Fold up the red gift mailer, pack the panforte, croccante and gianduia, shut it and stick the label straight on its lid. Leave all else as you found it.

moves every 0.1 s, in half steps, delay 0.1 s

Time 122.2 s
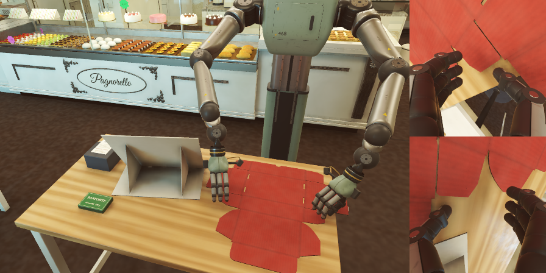C534 R506701456503587451504451413081t500450645i523550647m500550647r477550647e491606559 L599705432454587481580550533046t500533645i523469647m500469647r477469647e665603504

Rt500496500 L499504502
L501506502
R501506504 L501504502
hold
Rt500495501
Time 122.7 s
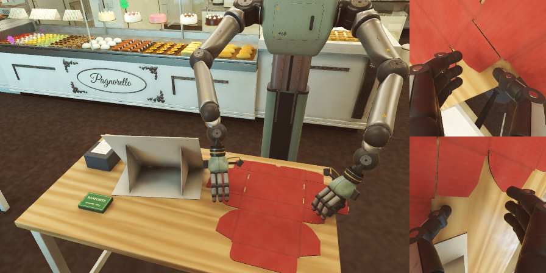C534 R506701456503587451504451413082t500450645i523550647m500550647r477550647e491606559 L599706432454587481580550533045t500532645i523469647m500469647r477469647e664604504

hold
R502506506 L502500506
R509504525t500495500e487500512 L506500528t500501501
R519502545t500494500e470498527 L513500548t500502501
R522500558 L518500559
R520500559 L519498561t500504501e561500516
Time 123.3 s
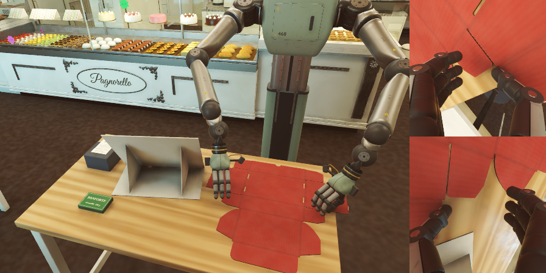C534 R508701461503587451504451413082t500450646i523550647m500550647r477550647e487605562 L601706438455587481580549533043t500530645i523469647m500469647r477469647e671604505

R518502557500498500500t500494499 L519500561501498502500e554498514
R516502558 L518502559t500504500
R516502558t500495499 L518502557t500504500
R517502553499498498500 L517502553500498500500t500505500
R512502534t500496499 L512502534
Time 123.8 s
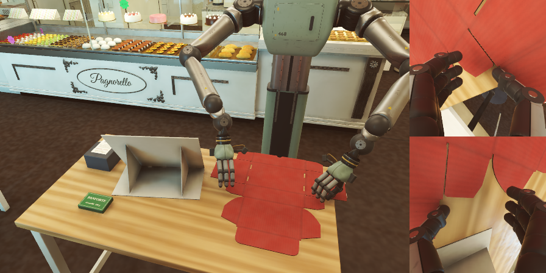C534 R513700475503587450505450413085t500447645i523550647m500550647r477550647e479606572 L606705454454587480580550534044t500531645i523469647m500469647r477469647e687603510

L506500513t500505501
R501504504t500497499 Lt500505501
Rt500498500 L501502502
R502496506501500502500 L502496499
R510470514501494504500t500499500 L508466490498504507500
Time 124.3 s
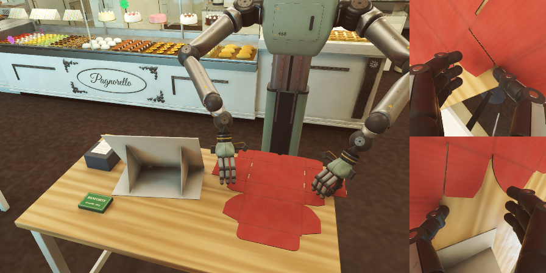C534 R514701478504587451505451413085t500446644i523550647m500550647r477550647e477606575 L607705457454587480579550535045t500532645i523469647m500469647r477469647e691603512

R523444525502486508500 L512436476495508518500t500504501
R549454542508476512500t500502500e493474491 L514440461492512531500t500499500
R575480560511466516500t500503501e505484482 L515462450489518542500t500497499
R583498566511462518500e513496478 L516478444486520547500
R583502568513462517500t500502500e519502472 L515480442486520547500
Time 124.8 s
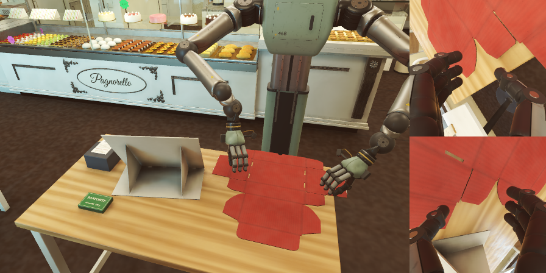C534 R526693489504590457529457414085t500447645i523550647m500550647r477550647e475601574 L609694447432571481567571522047t500534645i523469647m500469647r477469647e697601514

R575502562511466516500e524504468 L513480449488518545500t500499500
R569500556510470514500e528504465 L510480454488516541500
R568500558511468516500e534506459 L507486471491512529500
R576500564511466518500e545508452 L502492491495506514500
R586500570511464518500e557510445
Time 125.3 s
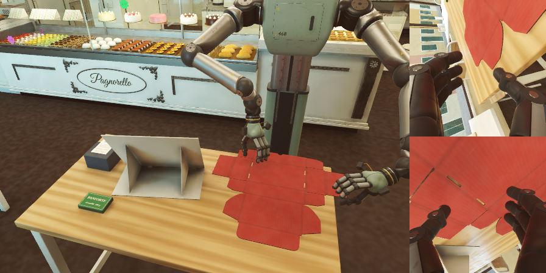C534 R547693506502594467561472425083t500449645i523550647m500550647r477550647e481602566 L612690435410542487541591506046t500533645i523469647m500469647r477469647e684610512

R585498568513464517500 L501494502
R585500568513462517500e581500432
R585500568511462518500e596472418
R562500553510472514500e585466431
R528498527507486509500 L499498504
